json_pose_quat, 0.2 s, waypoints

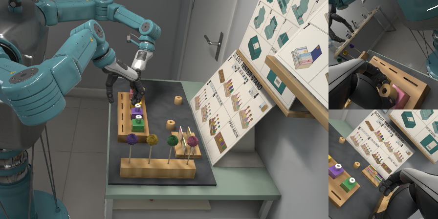R 420 -201 213, 0 -1 -100, 100 6 0, 50, tips 15 14 124, 24 79 125, 7 79 125. L 485 111 104, 1 0 -100, 29 96 0, 24, tips 16 -27 125, 24 -66 126, 6 -65 125. Base. Camera 376 -1062 715, 17 84 -52, 98 -12 13
{"right": {"position": [0.420, -0.201, 0.213], "rotation": [0.002, 0.687, 0.727, -0.002], "gripper": 0.050, "thumb": [0.015, 0.014, 0.124], "index": [0.024, 0.079, 0.125], "middle": [0.007, 0.079, 0.125]}, "left": {"position": [0.485, 0.111, 0.104], "rotation": [0.004, 0.144, 0.990, 0.000], "gripper": 0.024, "thumb": [0.016, -0.027, 0.125], "index": [0.024, -0.066, 0.126], "middle": [0.006, -0.065, 0.125]}, "base": [0.000, 0.000, 0.000]}

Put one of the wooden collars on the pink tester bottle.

{"left": {"position": [0.483, 0.110, 0.103], "rotation": [0.000, 0.392, 0.920, 0.000], "gripper": 0.009, "thumb": [0.017, -0.040, 0.121], "index": [0.023, -0.058, 0.124], "middle": [0.006, -0.060, 0.123]}}
